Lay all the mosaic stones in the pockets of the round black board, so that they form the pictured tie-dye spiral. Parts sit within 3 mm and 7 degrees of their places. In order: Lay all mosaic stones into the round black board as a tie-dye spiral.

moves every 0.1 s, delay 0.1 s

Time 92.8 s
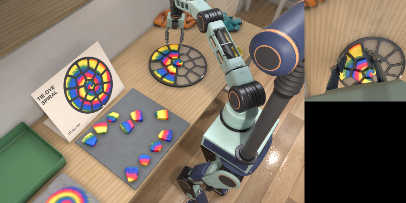C554 R532789578500600500598500482068e561693499

R494493458499493500500e503456480
R493495453499493500500
R493498450499493500500
R492500448499493500500
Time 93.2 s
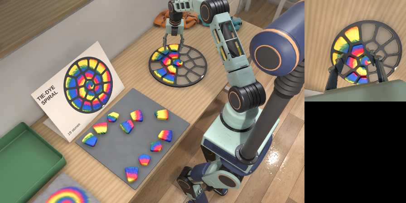C554 R529786558500600501600500493075e561674490

R492500448499494500500
R492500448499494500500
R492499449499493499500
R491499449499493499500
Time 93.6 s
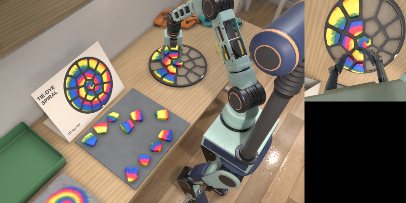C554 R525786535499600501600501503075e560660479

R491500448499493500500
R492500448499493500500
R492500449499493500500
R491500449499493500500
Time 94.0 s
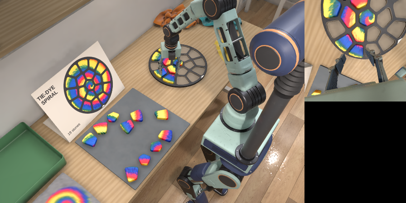C554 R521786512500600501599500514075e558651468

R491500448499493500500
R492499448499493499500
R492499450499493499500
R491500449499493500500
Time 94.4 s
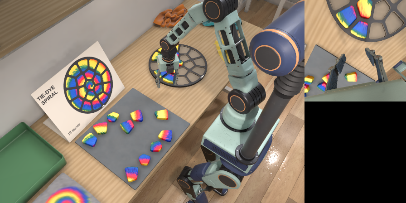C554 R517786490500600500597500525075e556645458

R491500450500493500500
R492501451499493500500
R493503455499493500500
R494507463499493500500e495500490
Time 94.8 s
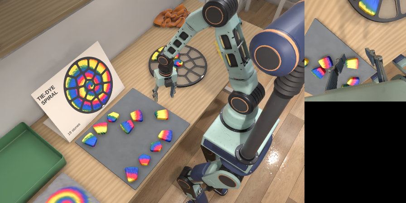C554 R514786468500600500594500535075e554642447

R495509469499493500500e493502494
R496509478499495500500e492503497
R498509485500496500500
R499507492
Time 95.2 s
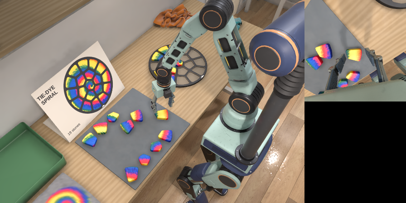C554 R512790456500600500590500543075e551642443

R499505496499499500500
R499502498
hold
hold
